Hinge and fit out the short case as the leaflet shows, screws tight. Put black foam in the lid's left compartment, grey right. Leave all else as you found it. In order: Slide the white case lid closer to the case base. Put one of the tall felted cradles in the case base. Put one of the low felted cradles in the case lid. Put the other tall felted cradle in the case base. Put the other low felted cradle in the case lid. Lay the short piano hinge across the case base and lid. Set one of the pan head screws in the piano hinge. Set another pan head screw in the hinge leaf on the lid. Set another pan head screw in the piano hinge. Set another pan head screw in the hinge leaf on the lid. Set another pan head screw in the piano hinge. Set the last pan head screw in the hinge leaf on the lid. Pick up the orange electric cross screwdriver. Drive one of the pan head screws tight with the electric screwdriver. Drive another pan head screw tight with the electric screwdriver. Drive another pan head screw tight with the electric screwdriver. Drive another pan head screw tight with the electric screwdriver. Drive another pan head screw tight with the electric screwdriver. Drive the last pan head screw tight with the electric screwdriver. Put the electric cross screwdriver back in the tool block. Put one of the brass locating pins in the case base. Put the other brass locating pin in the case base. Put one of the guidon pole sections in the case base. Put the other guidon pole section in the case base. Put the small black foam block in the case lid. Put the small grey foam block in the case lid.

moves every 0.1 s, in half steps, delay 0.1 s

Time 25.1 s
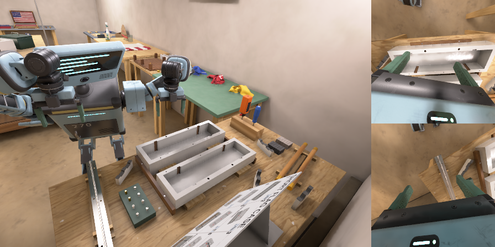C532 R397598390500600501595500532110e326571386 L490614446500600501594500534110e504579519

hold
R500496500 L500496500
R499486502e509506492 L500488500e497484503
R499474502e513504487 L499476502e494470504
R500466500e514492490 L499464502e494458506
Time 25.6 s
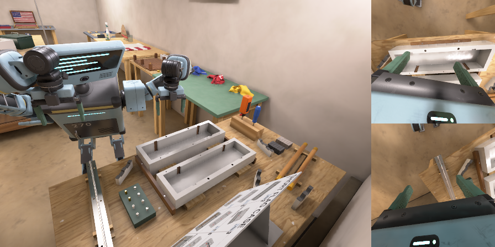C532 R397594390500600501595500532110e327572385 L490611446500600500594500534110e503575519

R500456500e512482495 L500456500e492450506
R499446502498500499500e511470504 L500448500498500499500e488446505
R499452502e504464506 L500452500e491452503
R500460500e500462506 L500458500e495456503
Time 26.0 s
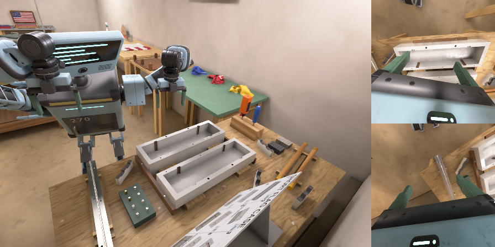C532 R397584391500600500595500532110e329565385 L490600446500600500594500534110e501564520

R501460498e499460508 L500460500e495454503
R500458500e499458508 L500458500e495454503
R500458500e499458508 L500458500e495454503
R500458500e499458508 L500458500e495454503
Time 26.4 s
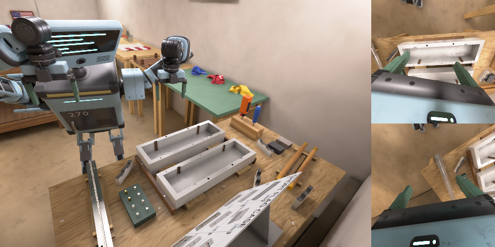C532 R397574391500600500595500532110e329556387 L490591446500600500594500534110e500554521

R500460500e498460508 L500462500e495454503
R500460500e498460508 L500460500e494454504
R499460502e499460508 L499460502e494454504
R499460502e499460508 L500458500e494454504
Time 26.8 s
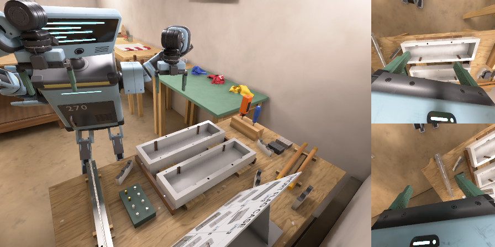C532 R397565391500600500595500532110e329547389 L490582446501600500594500534110e499544522

R500460500e499460508 L500460500e495454503
R500462500e499460508 L500460500e494452504
R500462500e499460508 L500462500e494450504
R501464498e499462508 L500464500e495450503
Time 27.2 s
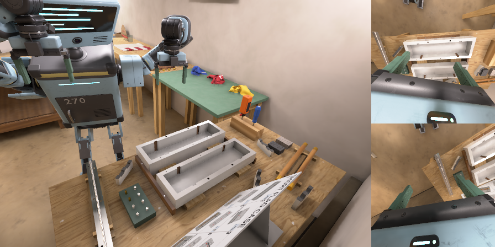C532 R397556391500600500595500532110e329538391 L490573446500600500594500534110e497533522

R501470498e498464508 L501470498e496450501
R501484496e496472507 L501482496e498458499
R501498496502500501500 L501494496502500501500e501478498
R501504496 L501502498
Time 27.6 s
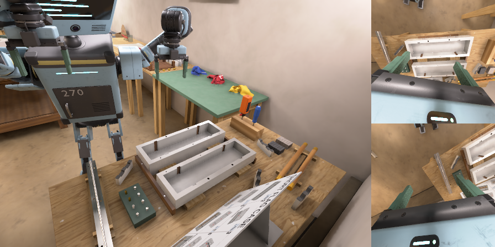C532 R397552390500600500595500532110e328532392 L490569446500600500594499534110e497525522

hold
hold
hold
hold
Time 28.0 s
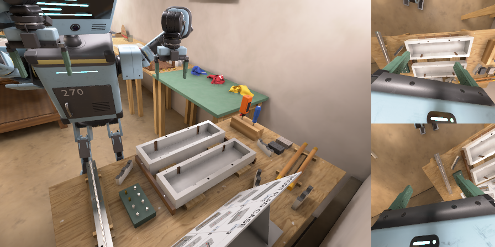C532 R397553390500600501595500532110e329533392 L490569446500600501594500534110e497525522

hold
L504500501500498500500
L510500503497496501500
L515500505497494503500
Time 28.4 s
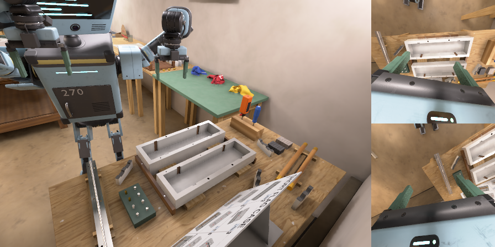C532 R397553390500600501595500532110e329533392 L491569446500600500594500535110e497526522

L518502508497494503500e501508515
L524504510495492503500e502510521
L530506512492490504500e505518523
L534510513494488504500e507522523
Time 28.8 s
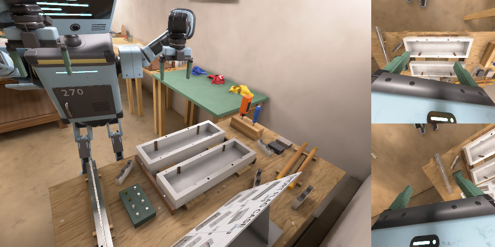C532 R397553390500600501595500532110e329533392 L496570448497600496591504541110e498529527

L535514515494486506500e507526523
L539516517494486506500e509530526
L541520517493486508500e510534526
L541524515493484508500e511538525
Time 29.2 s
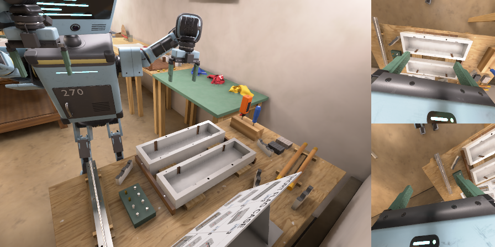C532 R397553390500600501595500532110e329533392 L505574452492599491586512550110e501536532

L541530515493484510500e512542523
L540536513493486510500e514550521
L537540510493486510500
L534546505494488511500e513548511
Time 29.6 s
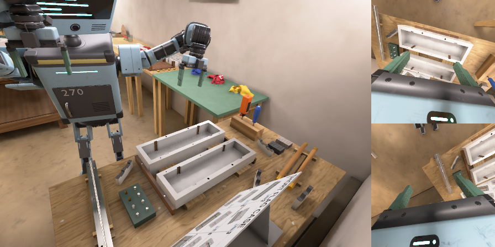C532 R397553390500600501595500532110e329533392 L513582454485598484578521558110e504546537

L531550502494490513500e515554505
L527556496496490513500e517556499
L522558490496492511500e517554493
L516560482499494510500e517554487
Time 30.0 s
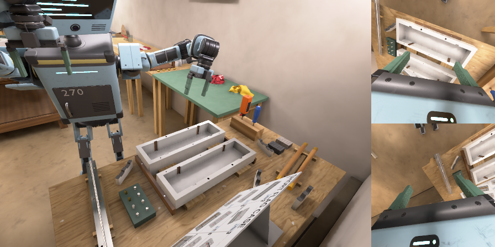C532 R397552390500600500595500532110e329533392 L519594453477595479571531563110e507558537

L510560476499496510500e517552478
L505558470499498510500e517548474
L503556465499500508500e519544468
L498556461503504505500e515538461
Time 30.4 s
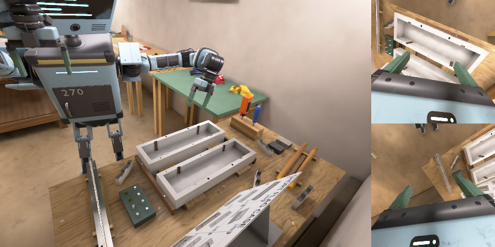C532 R397553390500600501595500532110e329533392 L520607447470593478568537564110e511569531

L493550458503504503500
L489548456504506501500
Re499500502 L489540455504506499500e511520451
L490536453505506497500e512508449
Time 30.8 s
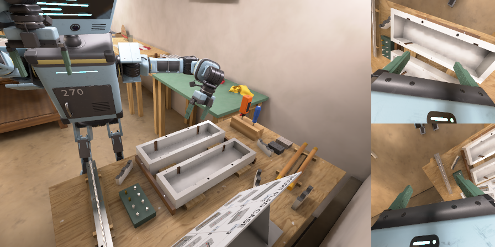C532 R397553390500600501595500532110e329533392 L518618438468593483570536562110e513575521

L491530451506508494500e509504446
L492528453507510492500e508504444
L494520458506508489500e505494451
L495516463506508487500e503488457
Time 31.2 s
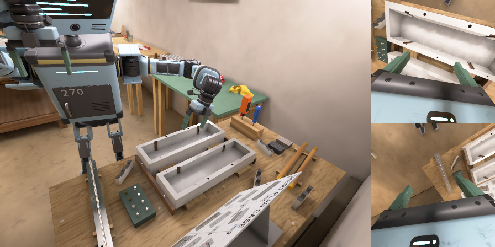C532 R397553390500600501595500532110e329533392 L517624428473596489576528559110e515575509

L498510466506506487500e502486454
L502504467506506487500e500484462
L505500470504506487500e499480464
L508500475505506485500e498480468
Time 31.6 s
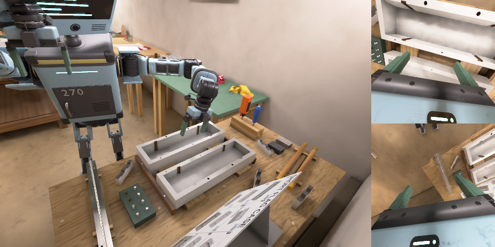C532 R397553390500600501595500532110e329533392 L517625421482598494581518556110e515572500

L509496480504504487500e497476470
L510494482504504487500e497476472
L509494484504504487500e497482478
L511492487504502489500e497486484
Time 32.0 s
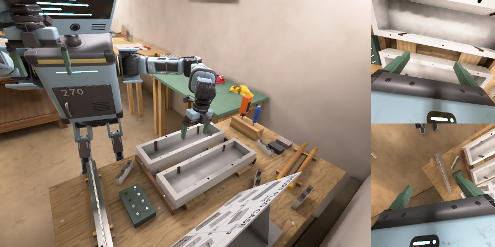C532 R397553390500600501595500532110e329533392 L519624416492600498584508553110e514567494

L509492490503502490500e497484484
L509492492502502492500e496484486
L508494494501500492500e497486489
L506496496
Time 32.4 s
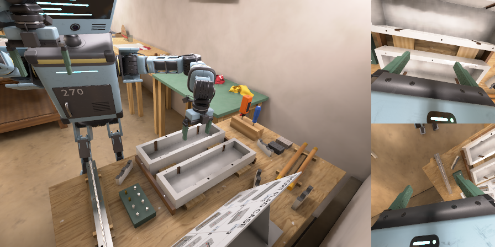C532 R397552390500600500595500532110e329532392 L521622414499600500585501553110e513563492

L503498499501500498500
hold
L500500500
hold
hold
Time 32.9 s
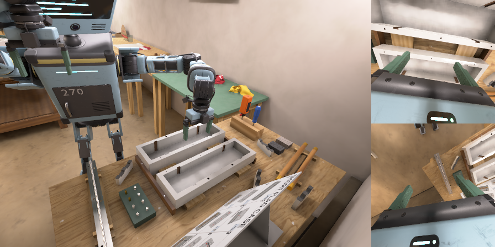C532 R397553390500600501595500532110e329533392 L521622414500600500585500553110e513563491

R480518491500498500500e470500495 L516508484500498500490
R457538484e437494493 L531518468500496500480
R438552476500496500500e416492494 L542526453500494500500
R429558473500494500500e406492499 L549528444500492500500
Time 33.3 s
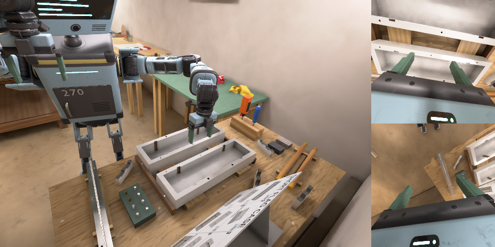C532 R389560387500600500594500534110e317532391 L527625408500600500584500555090e512564484

R425566472e410514492 L544538453501492498500
R425564472500496500500e416534488 L534542467499492497500
R427564472500494500500e420546487 L518538483
R426566474500494500500e420546493 L506532496
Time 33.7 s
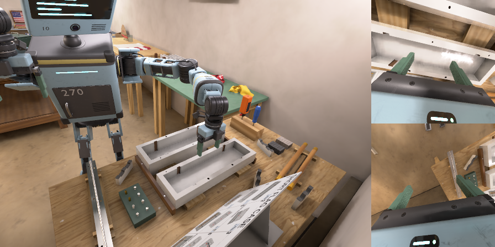C532 R373574381500600500593500538110e298538389 L534634400500600500581500559090e508568473

R424564474500496500500 L503518499
R423564471500496500500 L502508501
R425564472500496500500 L500502500
R425566472499496502500
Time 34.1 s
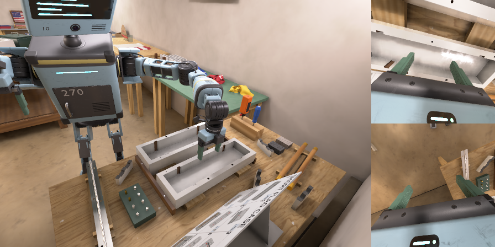C532 R356589375501600500591499541110e281548390 L534636400500600500581500559090e508569472

R425566472499494502500e435540519
R425564472500494500500e435534525
R425564472500496500500
R424566474500496500500
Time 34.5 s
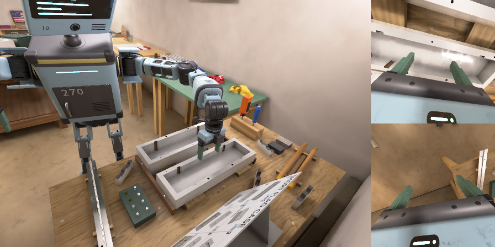C532 R339603369500600500590500545110e267557395 L534637400500600500581500559090e508569472

R425564472500496500500
R427564472499494502500 L500498500
R431560474
R436554477500496500500
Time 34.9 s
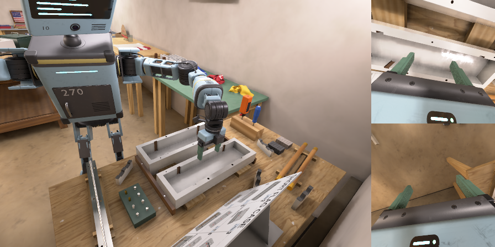C532 R323617364500600500588500548110e256565402 L534636400500600500581500559090e508569473

R449544482
R463532486498498499500
R482516492
R494504498499500502500
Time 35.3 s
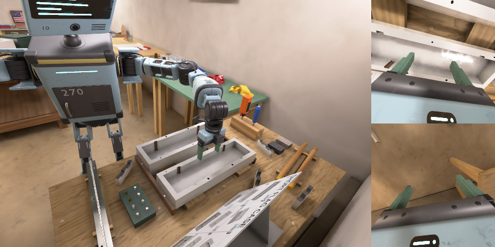C532 R315625361501600500587499550110e252569406 L534636400500600500581500559090e508569473

hold
hold
L497520501
L495542503
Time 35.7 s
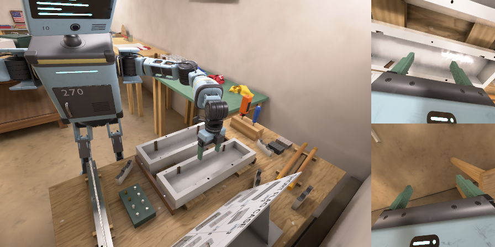C532 R315624361500600500587500549110e252569406 L534638400500600500581500559090e508570473

L495554503
L494552504
L489538513
L482520524
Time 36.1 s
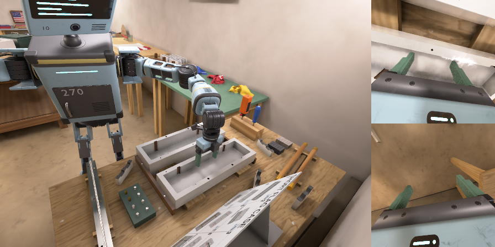C532 R315624361500600500587500549110e252569406 L533649402500600500581500559090e509574474

L477508533
L474504536e514488542
L470502541
L470500541502500501500
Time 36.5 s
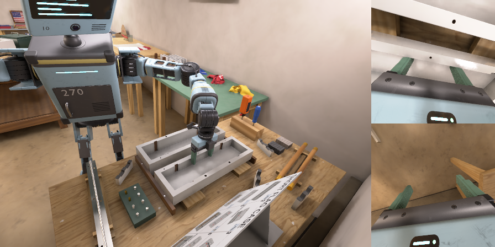C532 R315625360500600500587500549110e252569406 L528650409501600499581500559090e512572482

L477500533
L482500524
L489500513
hold
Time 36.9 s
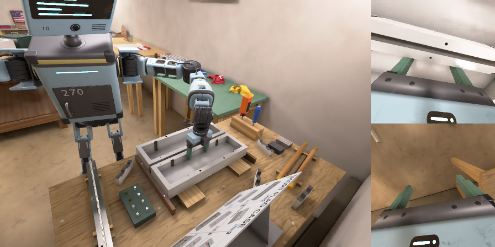C532 R315624361500600500587500549110e252569406 L524650414501600500581500559090e513572488

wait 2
L499500502
L496500505
L495500509
L494500511
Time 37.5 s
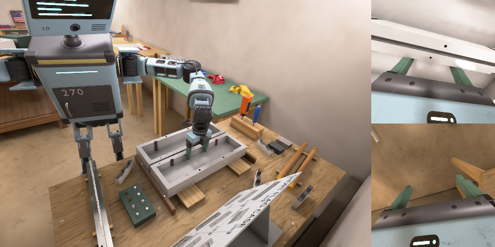C532 R315624361500600500587500549110e252569406 L523650415500600500581500559090e513572489

L493500510
L493500510
L493500510
L492500512
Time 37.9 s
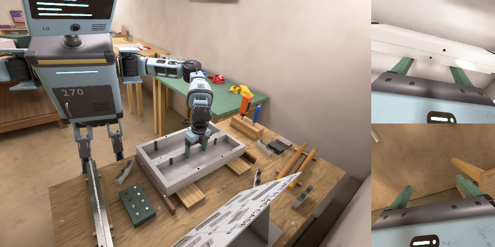C532 R315624360500600500587500549110e252569406 L523650416501600500581500559090e514572490

L499500502
hold
hold
hold
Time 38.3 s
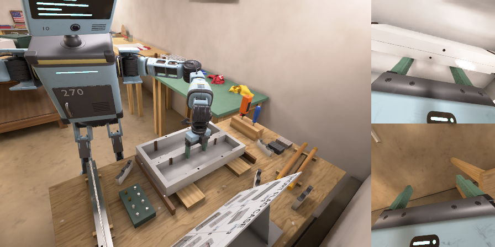C532 R315624361500600500587500549110e252569406 L523650416500600500581500559090e514572490

hold
hold
L503500497
L506500494
hold
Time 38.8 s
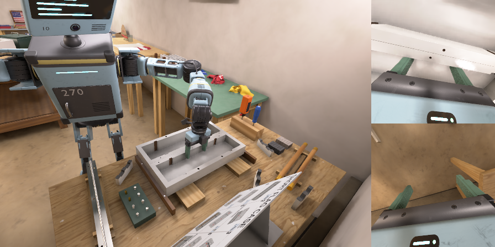C532 R315624361500600500587500549110e252569406 L523650416500600500581500559090e513572489

L501500496
hold
hold
L502470501
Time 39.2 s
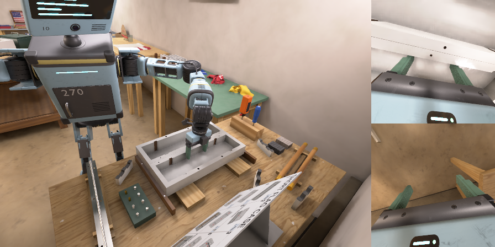C532 R315624361500600500587500549110e252569406 L523650415500600500581500559090e513572489

L502438501
L500418500
L498416499
L500428500
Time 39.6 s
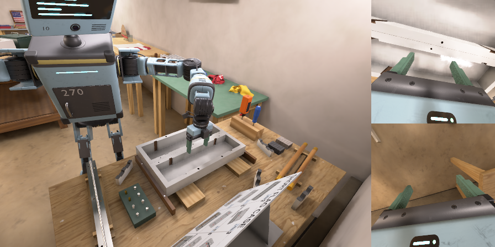C532 R315624361500600500587500549110e252569406 L523636415501600500581500559090e514568491

L500448500e499480504
L500474500e499484497
L500492500
hold
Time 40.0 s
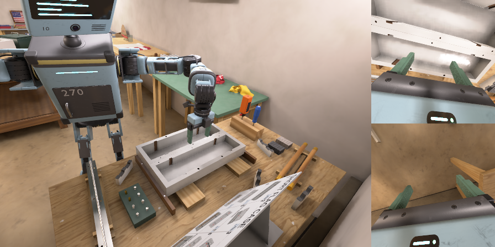C532 R315624361500600500587500549110e252569406 L523626415500600500581500559090e513565492

hold
hold
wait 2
B501503498
B501507496
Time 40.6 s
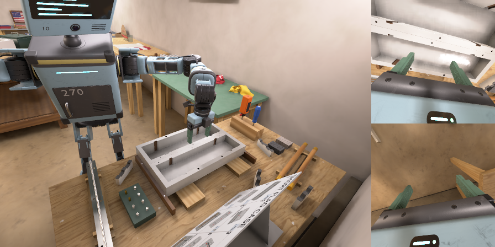C532 R315624361500600500587500549110e252569406 L524626415501600500581499559090e514565491

B502510495
B502514494
B503517492
B504520490
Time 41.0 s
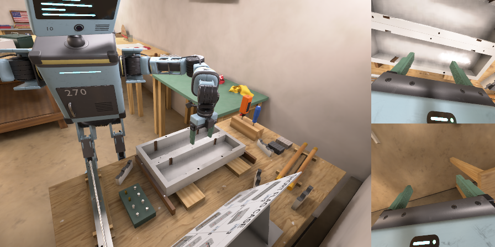C532 R318624363500600500588500547110e256569409 L528626413501600500582500557090e520565489

B504522489
B505525488
B505528487
B506530485
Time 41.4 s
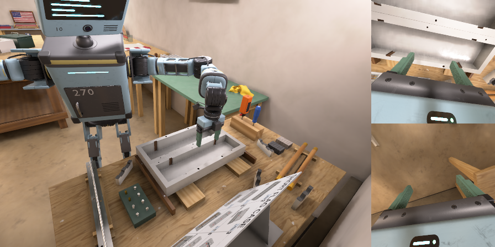C532 R324624366500600500590500544110e264569415 L536626408501600500584499554090e530565485

B506532484
B507533483
B507535483
B507536482
